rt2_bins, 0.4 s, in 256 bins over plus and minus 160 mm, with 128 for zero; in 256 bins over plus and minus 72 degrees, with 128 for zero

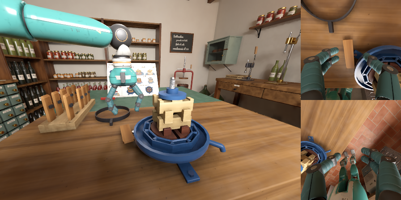R 531 -217 263, 0 1 -100, -26 -97 -1, 50, tips 0 -34 146, 12 33 147, -12 33 147. L 504 275 90, 0 -2 -100, 58 -81 2, 60, tips 0 39 145, 12 -38 147, -12 -38 147. Base. Head 24 17. Camera 193 38 242, 87 39 -30, 41 -91 0

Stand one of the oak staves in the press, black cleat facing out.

0 128 128 128 128 128 128 153 128 128 128 128 128 128 128 128 128 124 133 106 127 127 141 134 128 128 128 128 128 128 128 128 128 128 128 128 128 128
